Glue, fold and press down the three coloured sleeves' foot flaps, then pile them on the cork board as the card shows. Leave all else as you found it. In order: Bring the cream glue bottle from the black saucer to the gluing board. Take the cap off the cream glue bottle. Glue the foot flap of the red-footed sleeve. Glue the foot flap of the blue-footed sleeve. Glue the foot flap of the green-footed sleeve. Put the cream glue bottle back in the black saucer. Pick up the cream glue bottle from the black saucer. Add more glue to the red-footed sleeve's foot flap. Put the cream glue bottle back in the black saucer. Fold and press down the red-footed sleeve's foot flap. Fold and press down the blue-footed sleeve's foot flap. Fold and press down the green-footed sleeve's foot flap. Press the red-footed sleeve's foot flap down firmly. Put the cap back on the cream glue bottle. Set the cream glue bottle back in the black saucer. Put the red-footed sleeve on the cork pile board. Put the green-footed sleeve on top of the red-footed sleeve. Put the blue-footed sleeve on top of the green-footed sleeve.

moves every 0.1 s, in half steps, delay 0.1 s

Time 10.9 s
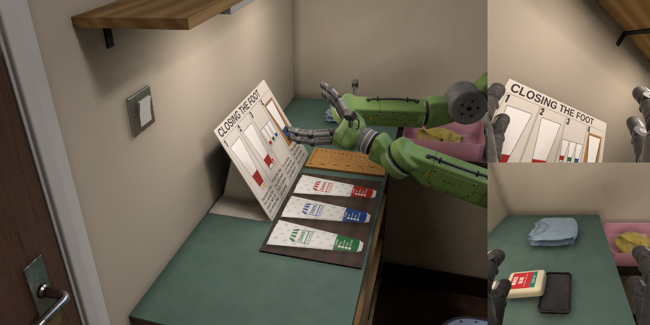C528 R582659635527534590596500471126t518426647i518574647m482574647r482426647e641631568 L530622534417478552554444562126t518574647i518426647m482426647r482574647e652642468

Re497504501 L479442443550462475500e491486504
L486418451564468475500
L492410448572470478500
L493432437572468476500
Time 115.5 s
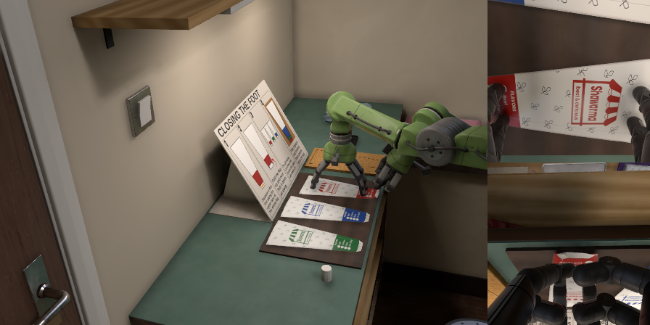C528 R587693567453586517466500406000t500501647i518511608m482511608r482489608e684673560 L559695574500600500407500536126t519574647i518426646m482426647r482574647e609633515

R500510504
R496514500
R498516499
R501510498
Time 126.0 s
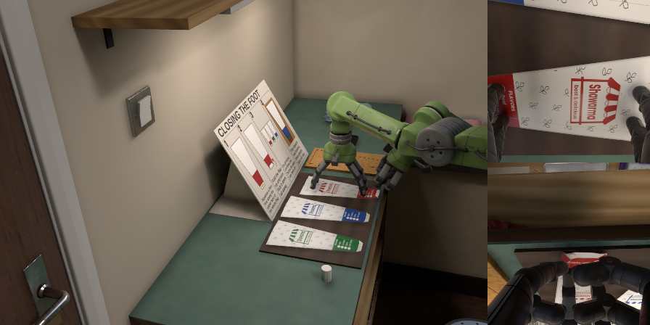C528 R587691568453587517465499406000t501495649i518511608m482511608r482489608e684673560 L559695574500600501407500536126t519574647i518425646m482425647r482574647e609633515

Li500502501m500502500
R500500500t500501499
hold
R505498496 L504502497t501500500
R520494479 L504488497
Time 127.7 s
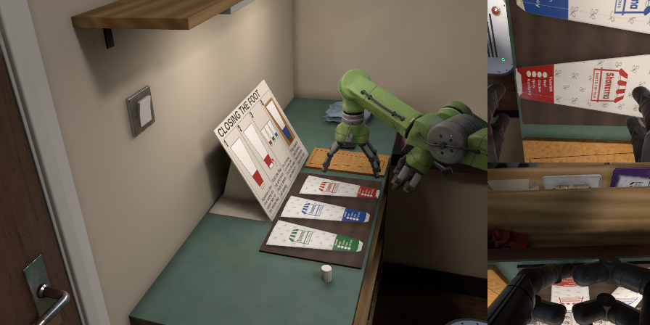C528 R597689559453587517465500406000t500500647i518511608m482511608r482489608e693672562 L567679571500600500406500534126t518574647i518426646m482426646r482574647e614630511

hold
R502500496 L501500498
hold
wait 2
B500504500
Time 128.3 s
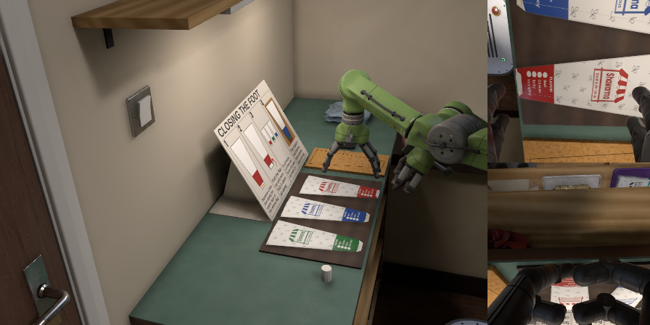C528 R597690559453587517465500406000t500500647i518511608m482511608r482489608e693672562 L567679571500600500406500534126t518574647i518426646m482426646r482574647e614630511

B500516500
B500532500
B500545500
B501551500
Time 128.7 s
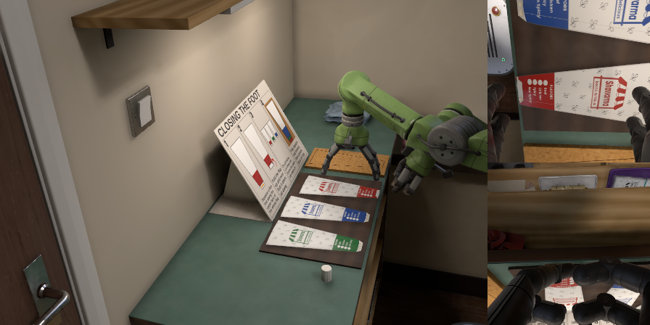C528 R595690552453587516465499406000t500500647i518511608m482511608r482489608e689672550 L564679563500600499406500534126t518574647i518426646m482426646r482574647e610630499

B501550499
B500543499
B500529500
B500512500
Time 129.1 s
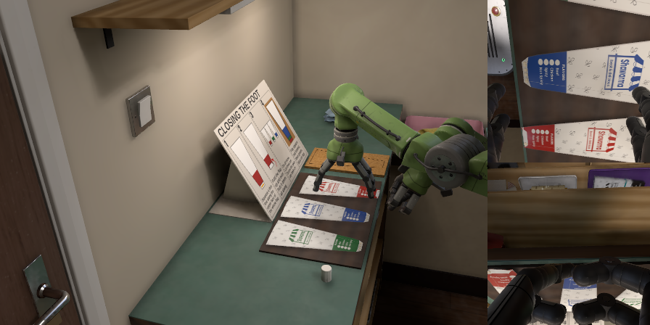C528 R586689530453587518465500406000t500500647i518511608m482511608r482489608e682672533 L556679541501600501406501534126t518574647i518426646m482426646r482574647e603630482

hold
hold
hold
hold
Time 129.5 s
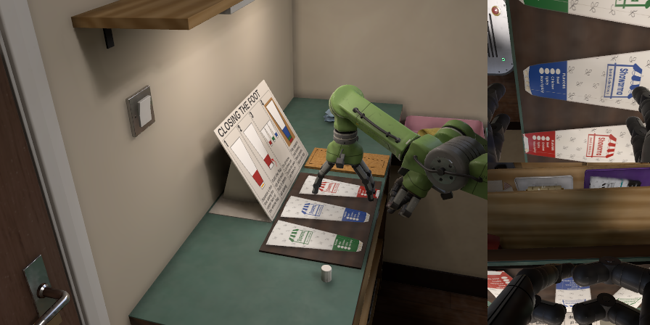C528 R587690531453587517465499406000t500500647i518511608m482511608r482489608e683672532 L557679542500600500406500534126t518574647i518426646m482426646r482574647e604630482

hold
hold
hold
hold
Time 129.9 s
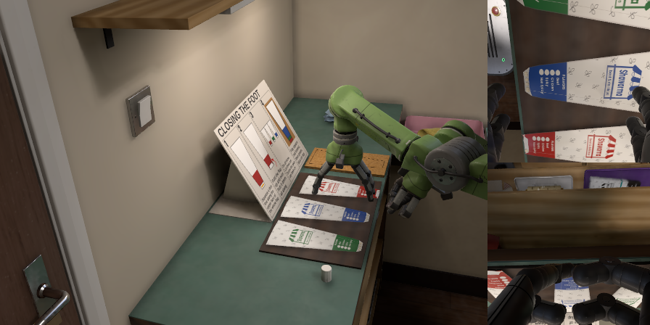C528 R586690530453587517465500406000t500500647i518511608m482511608r482489608e682672532 L556679541501600500406500534126t518574647i518426646m482426646r482574647e603630482

hold
R498514499 L490528501
R494528499 L478558502502498501500
R490534501 L477564501501498503500
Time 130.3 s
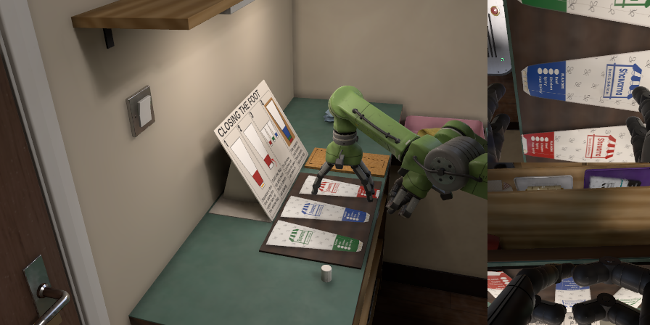C528 R586692530453587517465500406000t500500647i518511608m482511608r482489608e683672532 L555684542501600500406501534126t518574647i518426646m482426646r482574647e602633483

R488532500500498500500 L481556501
R487530502 L490542501503500504500
R486526504 L498528499
R492516502 L507512495
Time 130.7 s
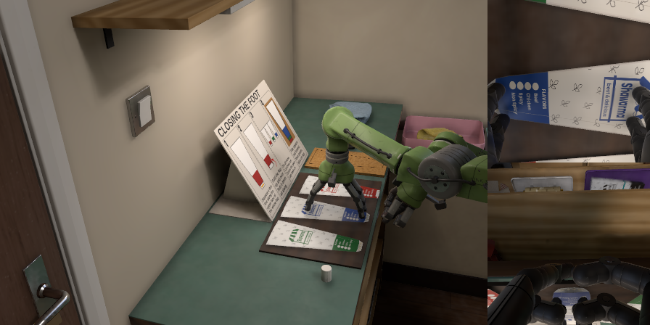C528 R583700531453587517466500406000t500500647i518511608m482511608r482489608e683673532 L551695543499600501406499534126t518574647i518425646m482426646r482574647e601637483

L515506493
L520506493i500501501
L521506491
L519506490
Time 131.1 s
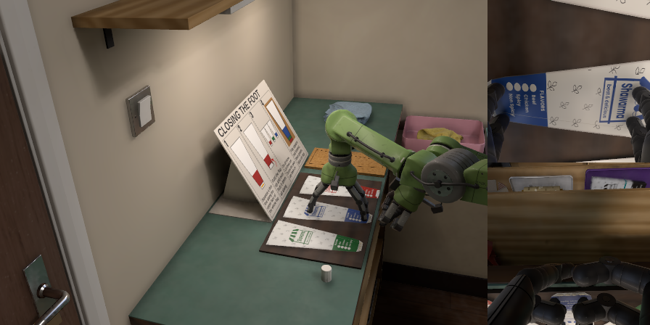C528 R582700531453587517466500406000t500500647i518511608m482511608r482489608e683673532 L554695542499600501406499534126t518574647i518426646m482426646r482574647e603638481

L518506492m500500501
L513506493501502503500
hold
hold
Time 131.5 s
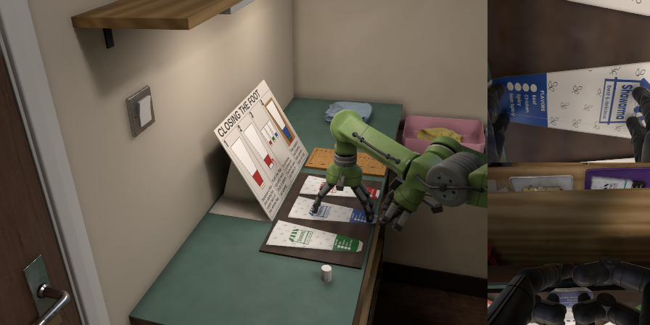C528 R582700531453587517466500406000t500500647i518511608m482511608r482489608e683673532 L556695541499600501406499534126t518574647i518426647m482426647r482574647e605639480

Lm500501500
hold
R496496500502500501500
R491492500 Lm500501500
R491492500
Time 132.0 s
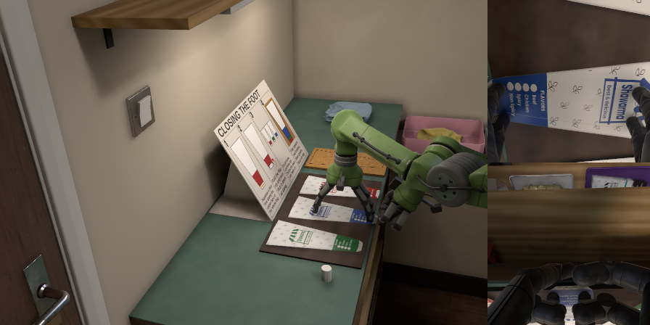C528 R581700532453587517466500406000t500500647i518511608m482511608r482489608e682673532 L556695541499600501406499534126t518574647i518426647m482426647r482574647e605639480

R493492501
R495488502
R496486500
R496486500
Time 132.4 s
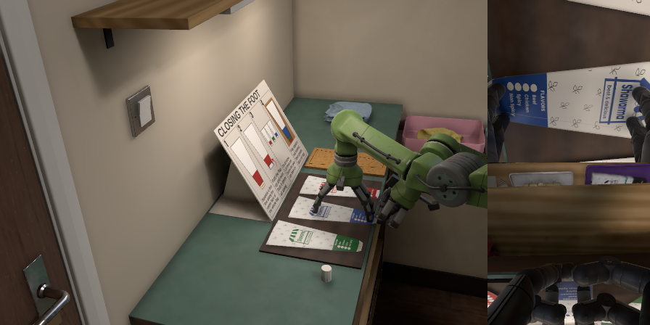C528 R580698532453587517466500406000t501500647i518511608m482511608r482489608e680673531 L556695541499600501406499534126t518574647i518426647m482426646r482574647e605639480

R493486501
R495488502
R495488502
R495488502
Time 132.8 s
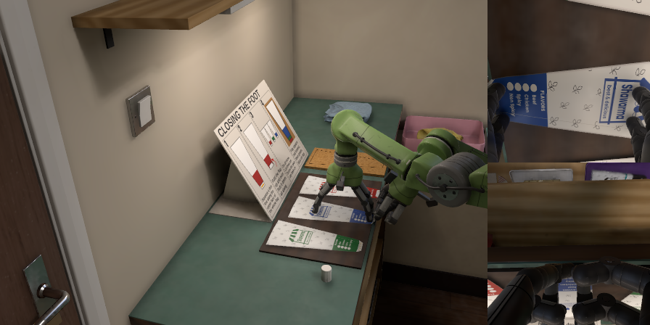C528 R578695532453586517466500406000t500500647i518511608m482511608r482489608e677673531 L556695541499600501406499534126t518574647i518426647m482426646r482574647e605639480

R493490501 L504506497500500500500
L501502498498500492500
L498494499494500485500
L498490499491500479500
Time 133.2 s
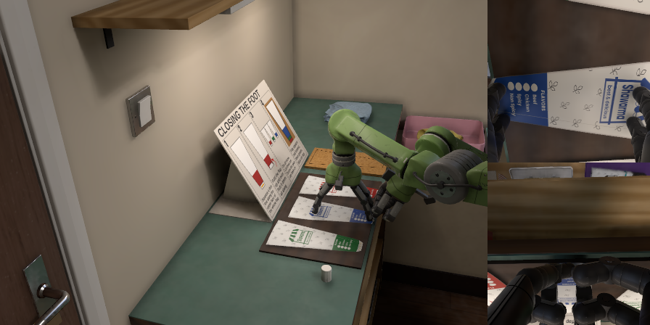C528 R577694533453586517466500406000t500500647i518511608m482511608r482489608e676673531 L556694541507600497406507534126t518574646i518426647m482426647r482574646e602636483

L496490498492500477500
R497500501 L499494497494500485500t501499500m500499500
R496500500
R496500500 L502502496499500497500
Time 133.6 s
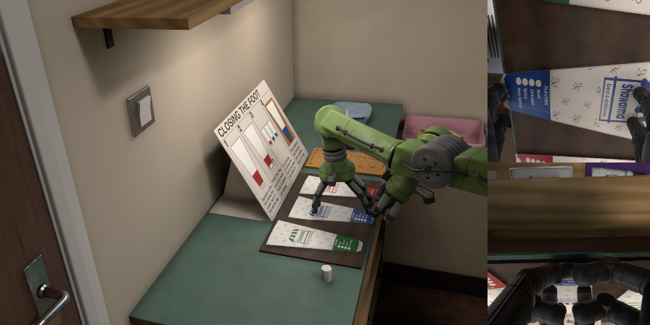C528 R577694533453587517466500406000t500500647i518511608m482511608r482489608e675673531 L556692541514599494407515534126t519574646i518426647m482426647r482574646e597630486

R497500501
R497500501 Lm500501500
R496500500
R496502500 Lt500500501
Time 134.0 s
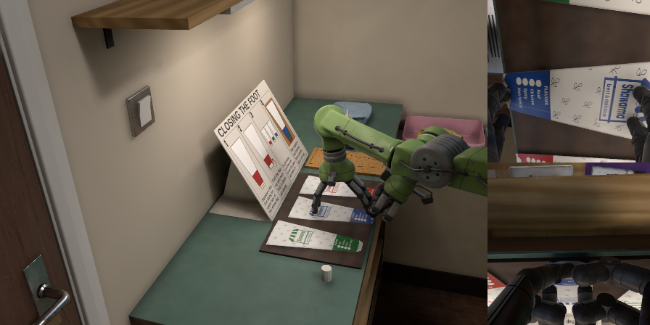C528 R576694533453587517466500406000t500500647i518511608m482511608r482489608e674673531 L556692541515599495407516534126t519574646i518426647m482426647r482574646e597630486

R497504501
R498504499
R498504499
Li500499499m500497499
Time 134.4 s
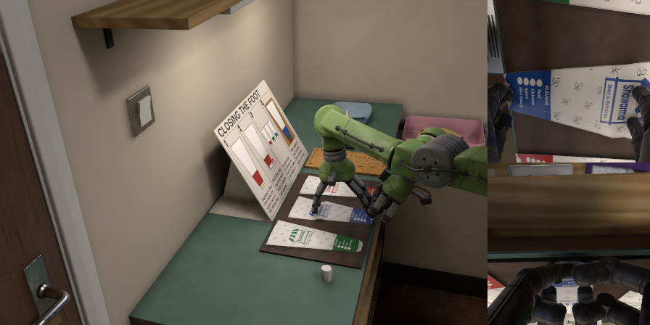C528 R575695534453586517466500406000t500500646i518511608m482511608r482489608e674673530 L556692541514599495407515534126t519574647i518427647m482429647r482574646e597630486

Lt499500500
Lm500496498
Lt499500499i500498499m500496498
Rr500501501 L502504496501500498500t500500499i500497499m500495498
L490502501504500509500
R501504498t501499501 L476500507507500517500m500495498
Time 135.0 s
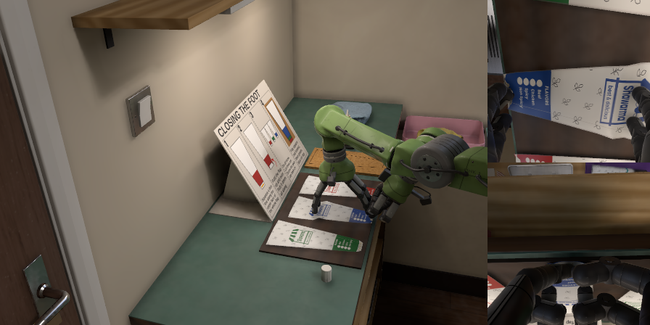C528 R575695534453586517466500406000t500501646i518511608m482511608r482489608e674673531 L555693541511599496407512534126t518574646i518426646m482425646r482574647e598632485

L469500510507500517500i500499500m500499500
L470508509506500515500i500501500m500502501
Rr500499500 L481514506505500512500
R503502499 L495516502502500508500
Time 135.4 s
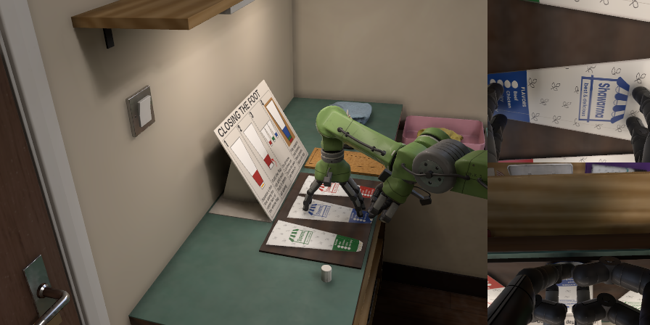C528 R575695534453586517466500406000t500500646i518511608m482511608r482490609e674673531 L548694544501600500406501534126t518574646i518425646m482424646r482574647e598634485

R504494497 L501508498
R505486496t501499502 Li500501501
R500486491t501499501 Lm500502501
R499492486t500500499
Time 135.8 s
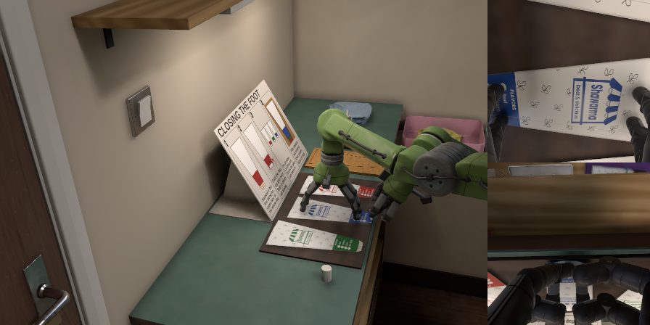C528 R575693533453587517466500406000t501499648i518511608m482511608r482489609e673673530 L548695544499600500406499534126t518574646i518425646m482424646r482574647e599635485

R494500490 L504506497501500503500m500503501
R492506498t499501499 Li500502501
R496510500
R500512500 Lm500503501
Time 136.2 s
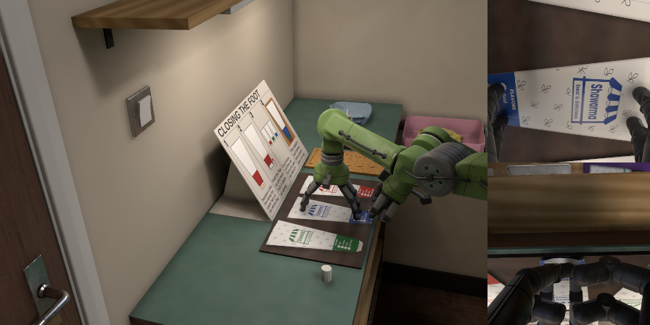C528 R574694532453587517466500406000t500500647i518511608m482511608r482489609e673673530 L548695544499600500406499534126t518574646i518425646m482425646r482574647e599635485

R503508499 Lm500504501
hold
Lm500504502
R501502498t501499501
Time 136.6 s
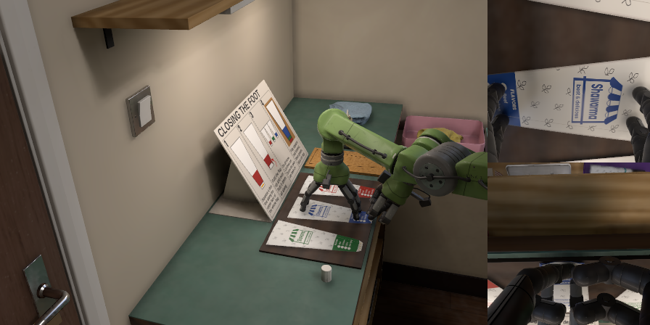C528 R574695532453586517466500406000t500501646i518511608m482511608r482489609e673673530 L548695544499600500406499535126t518574646i518426647m482425646r482574647e599635485

R502492492 Li500502501
R501484485 L502506496
R497490489
R495500497
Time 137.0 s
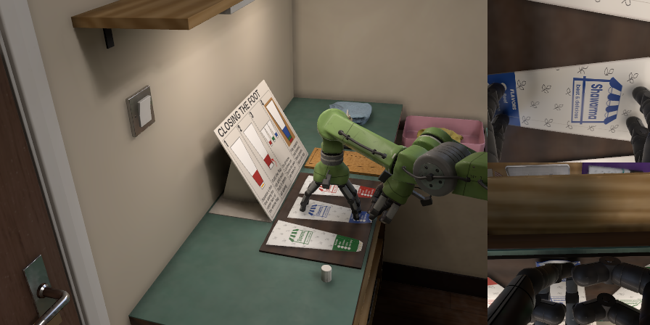C528 R574693530453586517466500406000t501500647i518511608m482511608r482489609e672673530 L548695544499600500406499535126t518574646i518426647m482425646r482574647e599635485

R497510501
R500512500 Lm500504502
R501508498
hold
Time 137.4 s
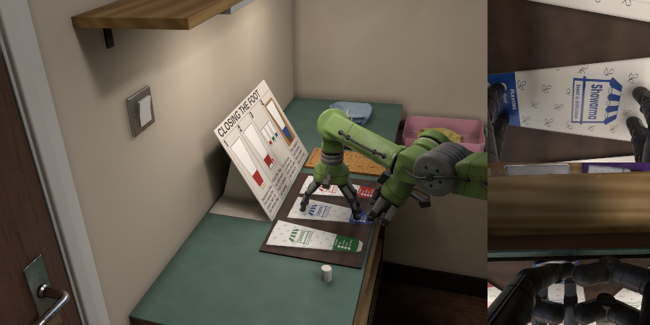C528 R574695530453586517466500406000t500500647i518511608m482511608r482489609e672673530 L548695544499600500406499534126t518574646i518426647m482426647r482574647e599635485

Lm500504501
R501502498
R504494497
R506486501
R513486518
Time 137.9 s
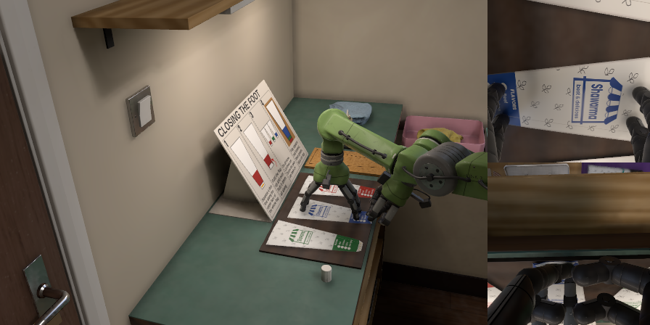C528 R574694530453587517466500406000t500500647i518511608m482511608r482489609e672673530 L548695544499600500406499534126t518574646i518426647m482426646r482574647e599635485

R518492535 Li500503501
R511502526
R499506511 Lm500505502
R495510502
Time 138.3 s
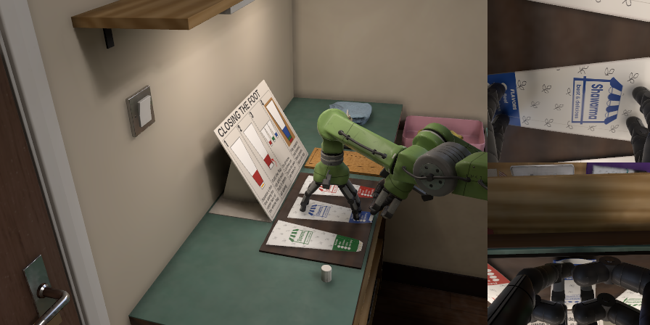C528 R576693535453587517466500406000t501500647i518511608m482511608r482489609e674673530 L548695544499600500406499534126t518574646i518426647m482426646r482574647e599635485

R498512499
R501508498t499500500
R501506498
hold
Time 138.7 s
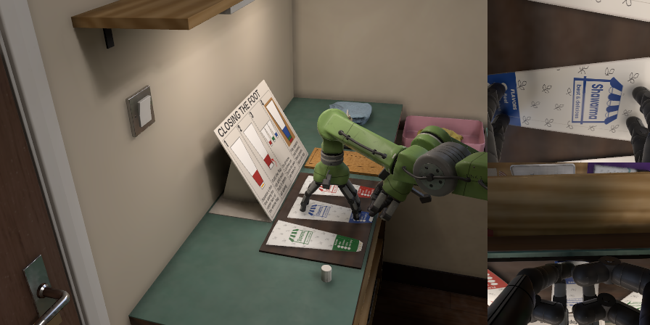C528 R576695536453586517466500406000t500500647i518511608m482511608r482489609e675673531 L548695544499600500406499534126t518574646i518426647m482426647r482574647e599635485

R500502500
R505492503t501499500
R510484508
R505490507
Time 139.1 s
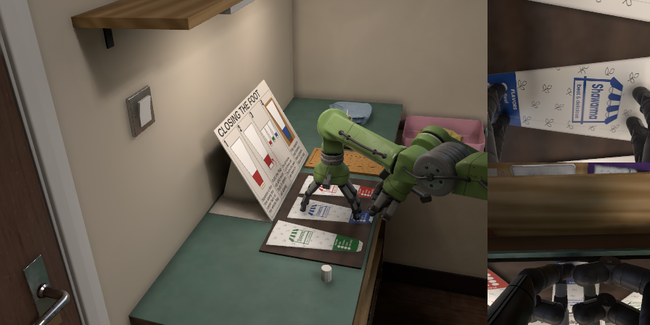C528 R576694536453587517466500406000t500500646i518511608m482511608r482489609e675673530 L548695544499600500406499534126t518574646i518426647m482426647r482574647e598635485

R497502505 Lm500504502
R497510501
R498512499
R501508498
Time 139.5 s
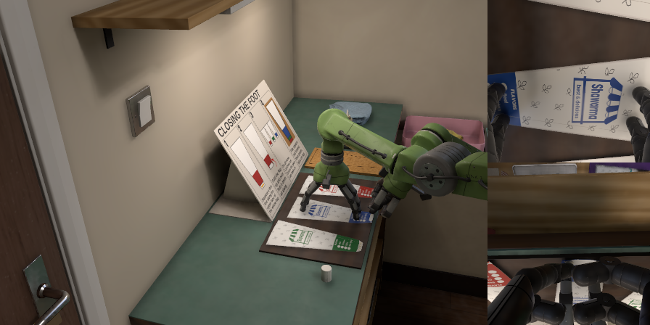C528 R576695537453587517466500406000t500500647i518511608m482511608r482489609e676673530 L548695544499600500406499534126t518574646i518426647m482426647r482574647e599635485

R501504498
Rt500500501 Lm500504501
R501502498
R501494498
R499486497
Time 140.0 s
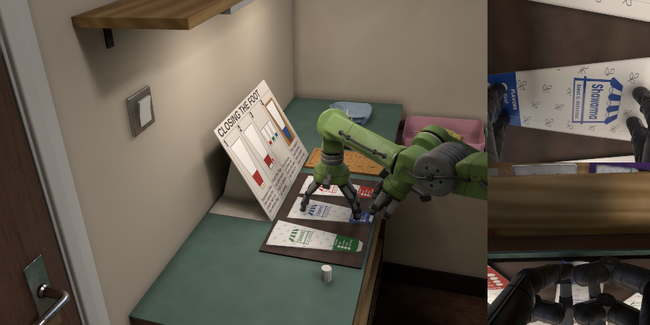C528 R576695537453586517466500406000t500500647i518511608m482511608r482489609e676673530 L548695544499600501406499534126t518574646i518426647m482426646r482574647e599635485

R497484494
R497486489
R498490487
R498492487
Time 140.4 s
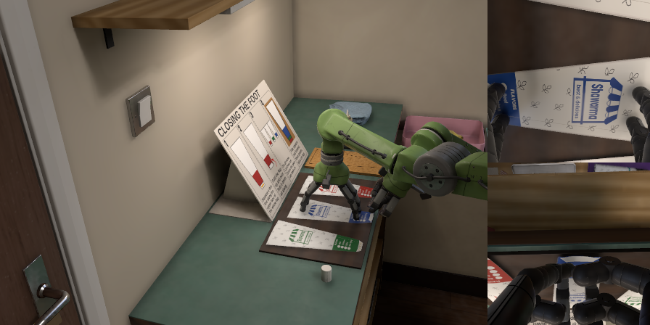C528 R576692536453586517466500406000t500500647i518511608m482511608r482489609e673673530 L548695544499600500406499534126t518574646i518426647m482426646r482574647e599635485

R499496490
hold
hold
R500498500
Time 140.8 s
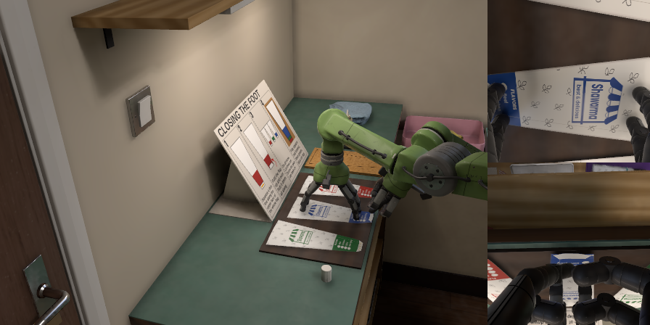C528 R575691534453587517466500406000t500500647i518511608m482511608r482489609e673673530 L548695544499600500406499534126t518574646i518426647m482426646r482574647e599635485

R504498497
R525494488
R545488477
R557486472 Lm500505502
R555486475
